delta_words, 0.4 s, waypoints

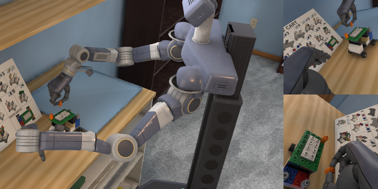R -251 967 1391, -2 100 -1, -66 -2 -75, 4, tips 18 33 106, 18 59 108, 6 45 63, -10 43 56, -22 42 51. L -268 928 1067, 13 94 33, 45 24 -86, 96, tips 15 12 123, 21 -106 124, 4 -106 125, -13 -107 122, -28 -104 102. Base. Camera 1098, 6 53 84, 99 -11 0

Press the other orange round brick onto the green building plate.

R right 17 up 15 near 89 ccw 7 close 4t501504498i501494497m500499500r500500500l501499501 L away 1 tipaway 0 B500500500
